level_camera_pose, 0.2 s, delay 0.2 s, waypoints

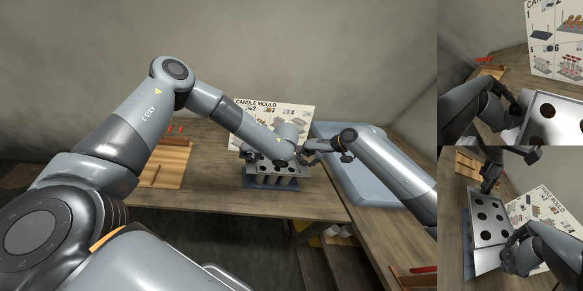R 377 493 405, 1 100 -1, -65 2 76, 14, tips 17 25 124, 25 67 125, 6 44 75, -13 41 67. L 134 492 416, 0 100 0, 78 0 -62, 14, tips 15 -24 124, 25 -66 126, 6 -43 75, -13 -40 67. Base. Head 27 45. Camera 647, 0 70 71, 100 0 0
R594623351501600499435502576014t500500500i500500500m500500500r500500500 L534623354500600500578500438014t500500500i500500500m500500500r500500500 B500500500 E500500

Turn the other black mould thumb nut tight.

R594623351501600499444502583000t501508498i500494498m500500499r500500498 L534623354500600500571500430000t503491497i499509497m500500499r500500498 B500500501
